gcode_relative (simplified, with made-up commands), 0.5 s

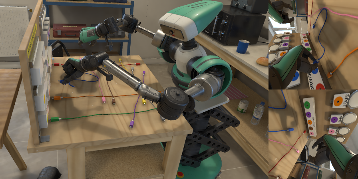R 622 -197 132, 2 -74 -67, 100 4 -1, 18, tips 15 24 124, 15 69 125, 6 44 74, -10 40 66, -21 39 60. L 737 63 63, 74 1 -67, -1 100 0, 1, tips 16 -35 124, 16 -57 126, 6 -45 63, -10 -43 56, -22 -42 51. Base. Camera 715 1016 569, -26 -83 -50, -96 25 9

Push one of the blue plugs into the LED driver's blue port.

T1 G91 G1 X0.0 Y0.0 Z0.0 A0.0 B0.0 C0.0 S17.5
T2 G91 G1 X5.2 Y-0.6 Z-1.5 A0.0 B0.0 C-0.9 S0.1
